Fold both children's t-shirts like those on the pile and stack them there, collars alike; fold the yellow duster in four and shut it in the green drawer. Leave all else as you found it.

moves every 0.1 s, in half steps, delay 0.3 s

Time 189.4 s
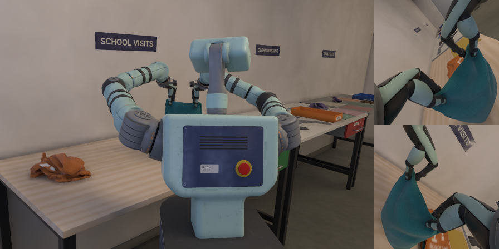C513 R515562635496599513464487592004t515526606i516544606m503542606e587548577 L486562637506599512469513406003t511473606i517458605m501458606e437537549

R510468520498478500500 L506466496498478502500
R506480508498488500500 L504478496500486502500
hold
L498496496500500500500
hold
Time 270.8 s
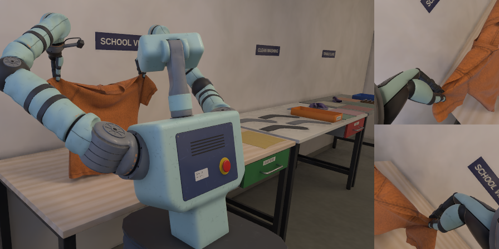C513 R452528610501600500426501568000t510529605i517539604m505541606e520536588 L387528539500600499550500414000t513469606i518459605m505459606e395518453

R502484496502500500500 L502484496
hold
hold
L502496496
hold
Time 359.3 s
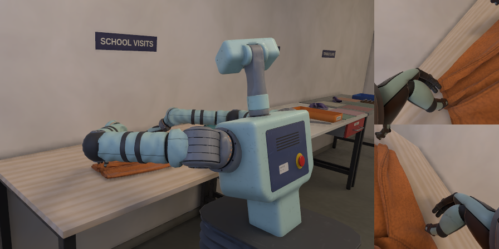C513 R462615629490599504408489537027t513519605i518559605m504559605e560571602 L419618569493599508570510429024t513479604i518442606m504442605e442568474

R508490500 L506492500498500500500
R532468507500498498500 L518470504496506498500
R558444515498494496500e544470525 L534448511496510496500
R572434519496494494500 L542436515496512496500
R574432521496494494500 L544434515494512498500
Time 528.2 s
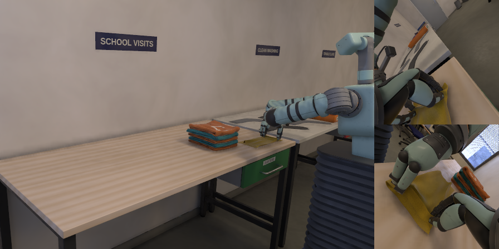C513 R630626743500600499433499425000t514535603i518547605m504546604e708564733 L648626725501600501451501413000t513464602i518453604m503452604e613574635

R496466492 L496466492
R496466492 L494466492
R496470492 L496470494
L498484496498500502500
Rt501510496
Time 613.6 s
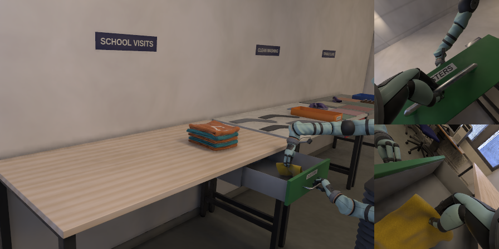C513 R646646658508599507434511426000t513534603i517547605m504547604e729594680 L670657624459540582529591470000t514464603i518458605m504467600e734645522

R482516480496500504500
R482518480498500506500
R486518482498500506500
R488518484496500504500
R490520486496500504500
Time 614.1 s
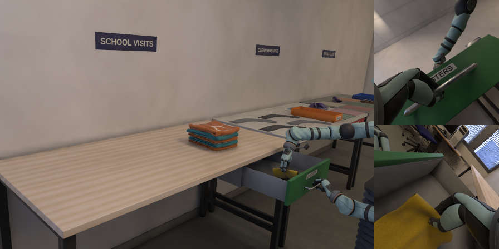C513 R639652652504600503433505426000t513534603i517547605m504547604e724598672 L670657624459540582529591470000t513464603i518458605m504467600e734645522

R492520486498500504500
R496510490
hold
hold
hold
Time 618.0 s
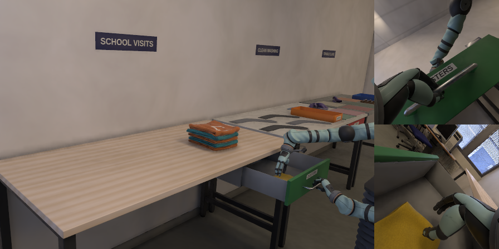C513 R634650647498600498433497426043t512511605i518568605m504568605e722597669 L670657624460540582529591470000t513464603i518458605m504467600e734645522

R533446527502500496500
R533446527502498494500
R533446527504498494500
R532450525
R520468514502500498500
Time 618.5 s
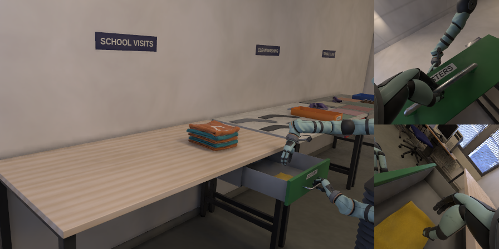C513 R642637654500600501432501426043t513511605i518568605m504568605e728592680 L670657624460540582529591470000t513464603i518459605m504467600e734645522

R506486502
R502494498500500498500
Lt500472485i496527484
R502494498t500498500i500502500m500502500
R508478500500502500500t500497500i500503500m500503500 L498494496502500500500
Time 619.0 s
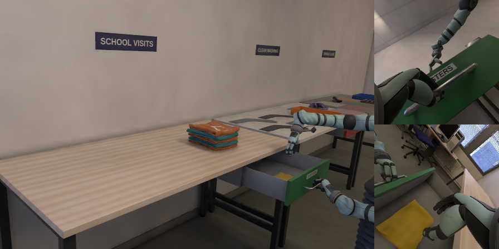C513 R648628660502600504433504426044t513511605i518568605m504568605e733587687 L670657624459540582529591470000t513464603i518459605m504467600e734645522

R516462504498506500500t500497500 L496496496
R518456506498506502500 L496496498
R518454506498506502500t500497500i500502500m500502500 L494496500
R524454506498508500500t500494500i500505500m500505500 L490496504
R532454509498512502500m500505500 L486496508
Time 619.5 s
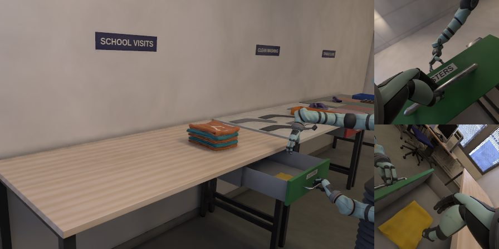C513 R650624660503600503431504428048t512509605i518570606m504570605e734585689 L670657624459539583529591471000t513464603i518458605m504467600e734645523

R534452509496512502500 L484496510
R534454509496512502500t500497500i500503500m500503500 L484496510
R540464511498514504500t500495500i500506500m500506500e545480529 L476496516
R546474511496516506500m500505500e555486531 L470496523
R548480511496516508500 L467496527
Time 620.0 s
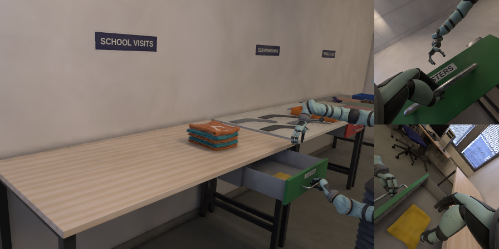C513 R658610663501600500424500435059t512503605i518575606m504575605e745578697 L667657627459539583529591471000t513464603i518459605m504467600e731647525

R548482513496516508500 L465496527
R548482511496514506500 L465494527
R548480511496514506500 L467494527
R548480509496516506500 L467496527
R546480509496516506500 L467496527
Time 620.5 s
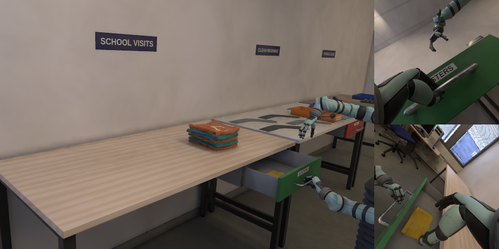C513 R669605667494600498416493447069t512498605i518581606m504580605e758575704 L660657633459539583529591471000t513464603i518459605m504467600e724651531

R548480511498516506500 L465494527
R548480513498516508500 L465494527
R546480511496514508500 L467496527
R546480509496514506500 L467496527
R548480511496516506500 L467494527
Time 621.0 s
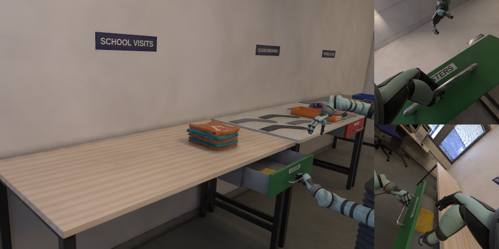C513 R684599671485599496409485462069t512498605i518581606m504580605e780572708 L651657642459539583529591471000t513464603i518459605m504467600e714654540

R548480511496516508500 L467494527
R548480511496516508500 L465494527
R546480511498516506500 L465494527
R546480509498516506500 L467494527
R544482509496514506500 L469494525
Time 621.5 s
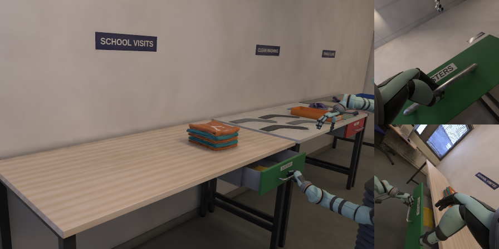C513 R697594674476597495406476477069t512498605i518581606m504580605e799568707 L643657650459539583529591471000t513464603i518459605m504467600e706655548

R532486505498510504500 L476494520
R516494500500506502500 L482496514
R510496498500504502500 L484496512
R510496500500504502500 L486494510
R510496500500504502500 L486494510
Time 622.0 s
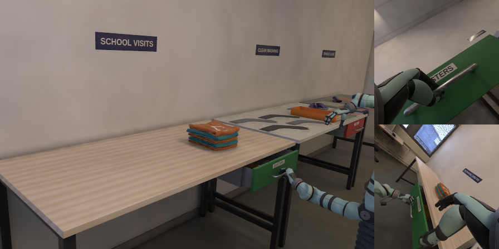C513 R707591677470595497405470490069t512498605i518581606m504580605e813562702 L635657657459539583529591471000t513464603i518459605m504467600e699654555

R508494498 L488494510
R506496498500502500500 L492494504
hold
hold
hold
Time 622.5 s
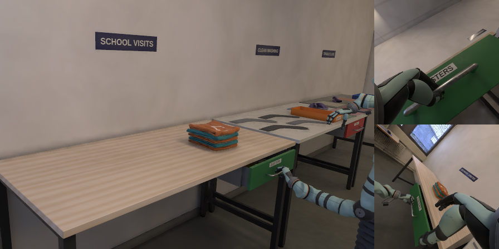C513 R710590678469595497405469493069t512498605i518581606m504580605e816560700 L632657660459539583529591471000t513464603i518459605m504467600e697653557

hold
hold
R498496496
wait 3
L492494504
L488494510
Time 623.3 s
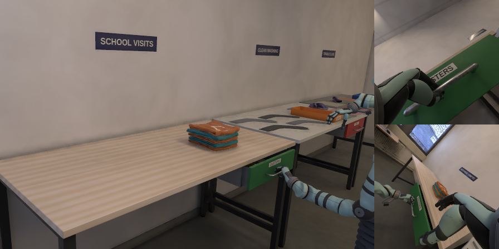C513 R710590678469595497405469494069t512498605i518581606m504580605e816560700 L632657660459539583529591471000t513464603i518459605m504467600e697653558

R498498498 L486494514
L484494514
L484494514
L486494512
L490494508
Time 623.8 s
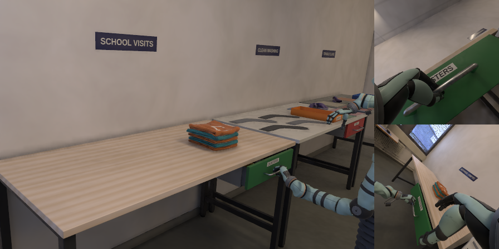C513 R709590678469595497405469494069t512498605i518581606m504580605e816560700 L630657663459539583529591471000t513464603i518459605m504467600e695653560

L494494506
L494494504
L496496504
L496496504t501473485i496527483
L496494502
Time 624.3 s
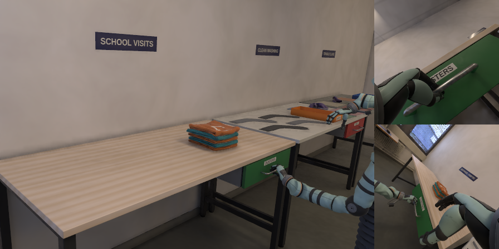C513 R709590678469595497405469494069t512498605i518581606m504580605e816560700 L626657666459539583529591471000t513464603i518459605m504467600e691652564

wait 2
Lt500479490i497521488m500502499
Lt500493497i499508497m500501500
Lt500501500i500499500m500499500
Lt500501500i500499500m500498500
L500498500t499501500i500498500m500497500
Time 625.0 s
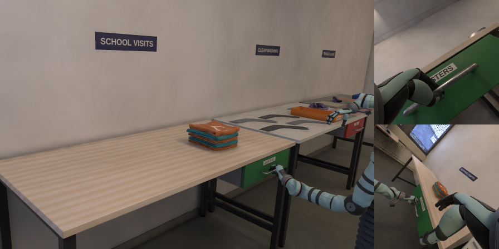C513 R709590678469595498405469494069t512498605i518581606m504580605e816560700 L626657667459539583529591471000t513465603i518459605m504467600e690651564

Lt499501500i500497500m500496501
Lt499505500i500492499m500490502
Lt499514500i500483499m500483504
Lt499522500i500479498m499476505
Lt500519501i500481500
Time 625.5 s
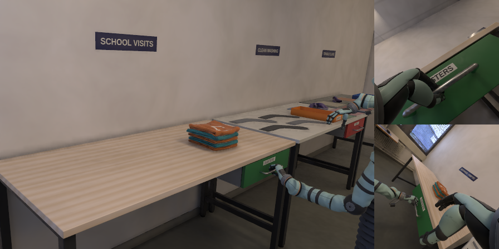C513 R709590678469595497405469494069t512498605i518581606m504580605e816560700 L625657667460539583529591471000t514468603i518456606m504463600e690651565

Lt500510501m499484502
L500496498t500502501
Lt500499500m500494500
hold
hold
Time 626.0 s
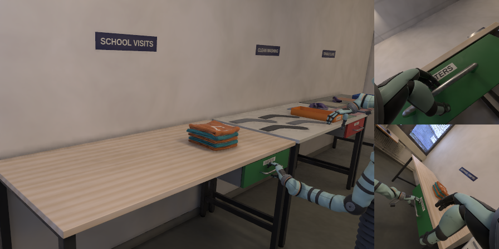C513 R709590678469595497405469494069t512498605i518581606m504580605e816560700 L625657667460539583529591471041t513489604i518434605m503438605e690651565

Lm500498501
hold
L502496498
hold
Lm500498500
hold
hold
L502496498
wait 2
Lm500501500
hold
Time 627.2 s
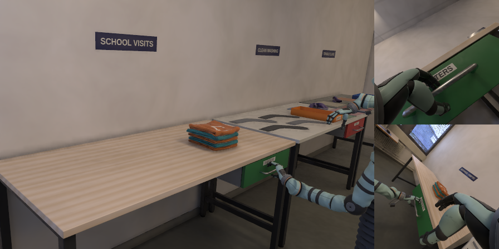C513 R709590678469595497405469494069t512498605i518581606m504580605e816560700 L626657667459539583529591471042t513488604i518433605m503433605e690651564

hold
L506492486500498500500
L510488476
R502496496 L513488474
L512488476
L512488476
L513486474t500503500i500498500m500497500
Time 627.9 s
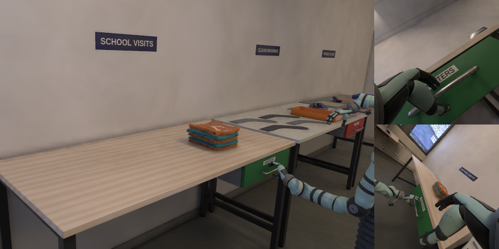C513 R710590678469595497405469494069t512498605i518581606m504580605e816560700 L628656663459539582529591471042t513488604i518433605m503433605e693652561

L521478462498500500500t500509500i500492500m500492500
L527470453i500492500m500491500
L531468447498500498500m500494500
L531468447t500501500i500499500m500499500
L531464447498502498500t500505500i500495500m500495500
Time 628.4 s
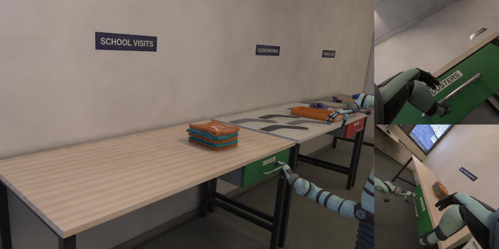C513 R709590678469595497405469494069t512498605i518581606m504580605e816560700 L633651654459541581529591470054t513494604i518427605m503427605e697654550

L529460445498502496500t500506500i500494500m500494500
L531460443498500496500m500495500
L531460441496500496500
L531460443496500496500
L529462447498500496500
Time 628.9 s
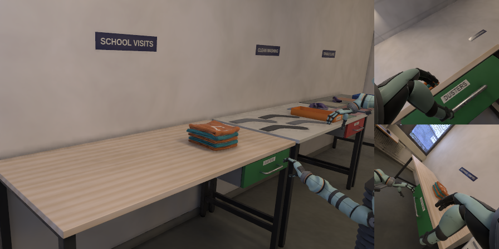C513 R709590678469595497405469494069t512498605i518581606m504580605e816560700 L641642640460544580532589467067t513500604i518421605m503421605e700654536

L517476468
L504492490
L500498498500500500500
hold
hold
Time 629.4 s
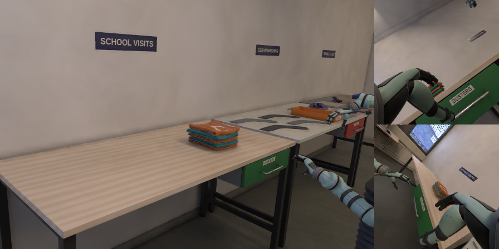C513 R710590678469595497405469494069t512498605i518581606m504580605e816560700 L648634628462547579535587465070t513502604i518419605m503420605e703651521

hold
hold
hold
hold
hold
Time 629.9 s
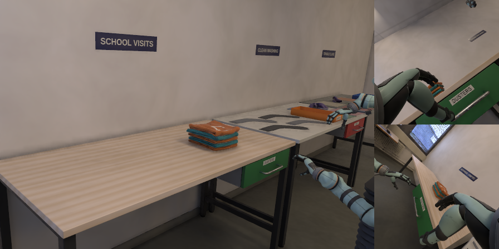C513 R709590678469595498405469494069t512498605i518581606m504580605e816560700 L648635628462548579535587465070t513502604i518419605m503420605e703651521

hold
hold
hold
hold
hold
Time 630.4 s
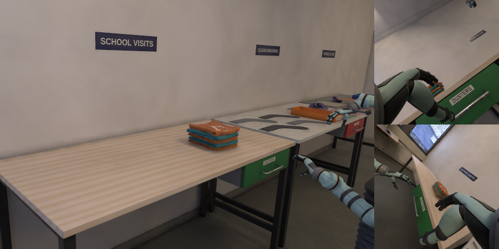C513 R709590678469595497405469494069t512498605i518581606m504580605e816560700 L648635628462548579535587465070t513502604i518419605m503420605e703651521

done
